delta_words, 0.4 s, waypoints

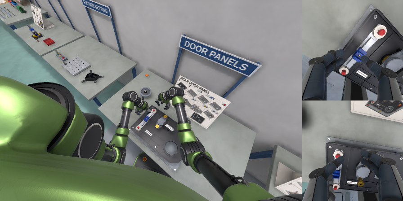R 92 776 431, 0 100 0, 91 0 -41, 38, tips 0 -28 146, 12 27 147, -12 27 146. L -64 797 376, 0 100 0, 99 0 -11, 40, tips 0 29 146, 12 -28 147, -12 -29 147. Base. Camera 930, 0 85 53, 100 0 0

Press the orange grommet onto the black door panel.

R left 1 down 1 away 2 tipaway 0t500500500i500500500m500500500 L left 1 down 1 away 2 tipaway 0i500500500m500500500 B586573500
